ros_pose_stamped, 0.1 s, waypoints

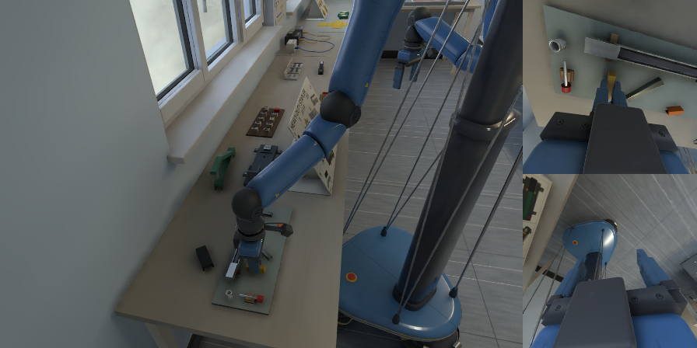R 260 -240 996, 0 0 -100, 0 -100 0, 94. L 69 625 780, -1 0 -100, 69 -72 0, 11. Base. Camera -397 892 1501, 66 -44 -61, -59 -81 -6
right_pose: {position: {x: 0.2602, y: -0.2398, z: 0.9958}, orientation: {x: 1.000, y: 0.000, z: 0.000, w: 0.000}}
right_gripper: {position: 0.0940}
left_pose: {position: {x: 0.0691, y: 0.6245, z: 0.7799}, orientation: {x: 0.929, y: 0.371, z: -0.004, w: 0.000}}
left_gripper: {position: 0.0107}
base: {forward: 0.0000, left: 0.0000, turn_left: 0.000}

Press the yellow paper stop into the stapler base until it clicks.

right_pose: {position: {x: 0.2603, y: -0.2402, z: 0.9958}, orientation: {x: 1.000, y: 0.000, z: 0.000, w: 0.000}}
left_pose: {position: {x: 0.0831, y: 0.6187, z: 0.8036}, orientation: {x: 0.929, y: 0.371, z: -0.004, w: 0.001}}
left_gripper: {position: 0.0000}
